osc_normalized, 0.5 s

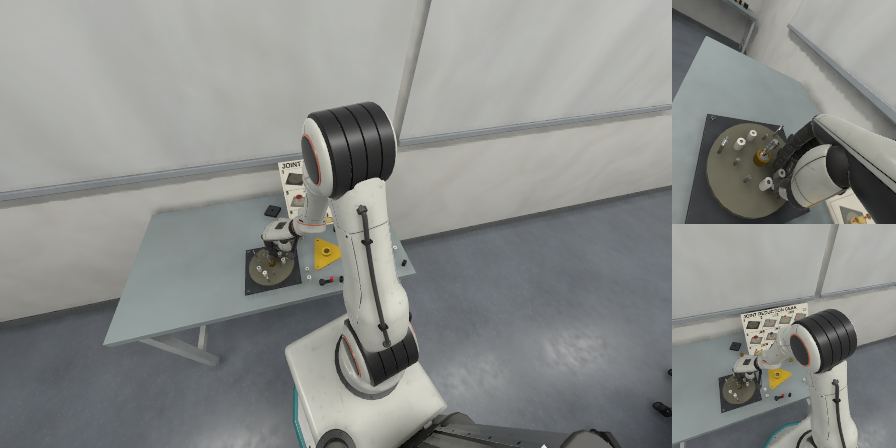R 536 93 42, 5 5 -100, 77 64 7, 11, tips 21 51 177, 34 82 178, 9 84 178, -14 61 80, -31 59 72. Camera 9 121 804, 56 -30 -77, -47 -88 0

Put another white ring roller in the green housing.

[-0.003, -0.003, 0.114, 0.000, 0.000, 0.000, 0.77, 0.000, -0.012, -0.006, 0.000, 0.000, 0.000, 0.000, 0.000, 0.000, 0.000, 0.000, 0.000, 0.000, 0.000, 0.000]
